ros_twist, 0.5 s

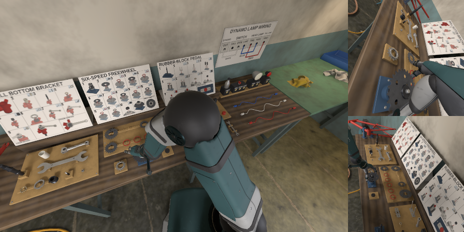R 323 387 79, 30 -9 -95, 18 98 -3, 96, tips 16 -9 122, 26 141 100, 5 112 125. Base. Camera 17 181 796, 64 7 -77, 10 -99 0

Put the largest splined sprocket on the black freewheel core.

twist: {linear: {x: 0.000, y: 0.000, z: -0.012}, angular: {x: 0.03, y: 0.08, z: -0.10}}
gripper: {position: 0.096}
thumb: {thumb_x: 0.000, thumb_y: 0.000, thumb_z: 0.000}
index: {index_x: 0.000, index_y: 0.000, index_z: 0.000}
middle: {middle_x: -0.009, middle_y: 0.041, middle_z: -0.013}
cmd_vel: {linear: {x: 0.000, y: 0.000}, angular: {z: 0.000}}
